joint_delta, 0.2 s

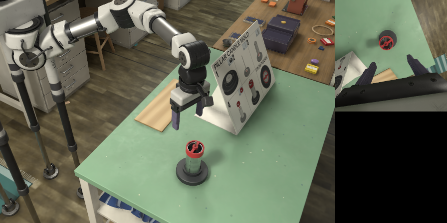R joints -46 112 92 75 68 93 -12, 826 66 244, 0 0 -100, -30 -95 0, 85. Torso joints 678. Camera 1141 -587 935, -37 63 -68, 84 53 3

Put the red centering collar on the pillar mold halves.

done
